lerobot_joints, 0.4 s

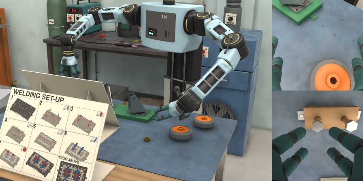R joints 51 85 -71 109 -100 72 95, 392 -411 914, 0 1 -100, -34 94 0, 32, tips 18 -24 131, 19 24 131, -19 24 131, -19 -24 131. L joints 71 65 -106 77 -38 83 142, 358 289 902, -42 -71 -57, -86 50 1, 112, tips 19 66 131, 19 -66 131, -19 -66 131, -19 65 131. Torso joints 768. Base. Camera 1481 1164 1495, -68 -66 -33, -70 71 1
{"right_j1.pos": 51.1, "right_j2.pos": 84.9, "right_j3.pos": -70.9, "right_j4.pos": 108.6, "right_j5.pos": -99.5, "right_j6.pos": 72.1, "right_j7.pos": 94.5, "right_grip.pos": 29, "right_thumb_x.pos": 18.4, "right_thumb_y.pos": -24.1, "right_thumb_z.pos": 131.4, "right_index_x.pos": 18.6, "right_index_y.pos": 24.0, "right_index_z.pos": 131.0, "right_middle_x.pos": -18.6, "right_middle_y.pos": 23.6, "right_middle_z.pos": 131.3, "right_ring_x.pos": -18.6, "right_ring_y.pos": -23.9, "right_ring_z.pos": 131.4, "left_j1.pos": 70.6, "left_j2.pos": 65.0, "left_j3.pos": -106.4, "left_j4.pos": 76.5, "left_j5.pos": -38.4, "left_j6.pos": 83.0, "left_j7.pos": 142.4, "left_grip.pos": 100, "left_thumb_x.pos": 18.8, "left_thumb_y.pos": 66.0, "left_thumb_z.pos": 131.2, "left_index_x.pos": 18.6, "left_index_y.pos": -65.5, "left_index_z.pos": 131.0, "left_middle_x.pos": -18.6, "left_middle_y.pos": -65.8, "left_middle_z.pos": 131.4, "left_ring_x.pos": -18.6, "left_ring_y.pos": 65.2, "left_ring_z.pos": 131.0, "t1.pos": 767.9, "forward.pos": 0.0, "left.pos": 0.0, "turn_left.pos": 0.0}

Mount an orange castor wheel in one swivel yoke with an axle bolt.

{"right_j1.pos": 48.8, "right_j2.pos": 82.2, "right_j3.pos": -72.4, "right_j4.pos": 105.9, "right_j5.pos": -101.9, "right_j6.pos": 68.8, "right_j7.pos": 95.0, "right_grip.pos": 20, "right_thumb_x.pos": 18.4, "right_thumb_y.pos": -18.1, "right_thumb_z.pos": 131.3, "right_index_x.pos": 18.6, "right_index_y.pos": 19.0, "right_index_z.pos": 131.0, "right_middle_x.pos": -18.6, "right_middle_y.pos": 18.6, "right_middle_z.pos": 131.2, "right_ring_x.pos": -18.6, "right_ring_y.pos": -17.9, "right_ring_z.pos": 131.4, "left_j1.pos": 70.6, "left_j2.pos": 65.0, "left_j3.pos": -106.4, "left_j4.pos": 76.6, "left_j5.pos": -38.4, "left_j6.pos": 83.0, "left_j7.pos": 142.4, "left_grip.pos": 100, "left_thumb_x.pos": 18.7, "left_thumb_y.pos": 65.9, "left_thumb_z.pos": 131.2, "left_index_x.pos": 18.6, "left_index_y.pos": -65.8, "left_index_z.pos": 130.9, "left_middle_x.pos": -18.6, "left_middle_y.pos": -65.8, "left_middle_z.pos": 131.4, "left_ring_x.pos": -18.6, "left_ring_y.pos": 65.5, "left_ring_z.pos": 130.9, "t1.pos": 767.9, "forward.pos": -0.1, "left.pos": 0.0, "turn_left.pos": 0.0}
